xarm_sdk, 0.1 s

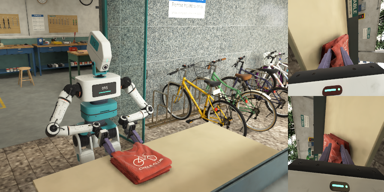R 480 -130 868, 93 0 -38, -38 0 -93, 38. L 483 98 868, 93 -1 -38, 38 0 93, 38. Base. Camera 1794 -862 1741, -76 57 -30, 59 80 2
right.set_servo_cartesian([480.2, -130.0, 868.1, -112.1, 0.2, -90.0])
right.set_gripper_position(253)
left.set_servo_cartesian([482.7, 97.5, 867.9, 112.1, 0.1, 89.5])
left.set_gripper_position(254)
base.move(0.0, 0.0, 0.0)

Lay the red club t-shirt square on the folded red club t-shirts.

right.set_servo_cartesian([462.6, -134.1, 867.8, -112.3, -0.1, -90.0])
left.set_servo_cartesian([464.7, 101.9, 868.1, 112.4, -0.2, 89.5])
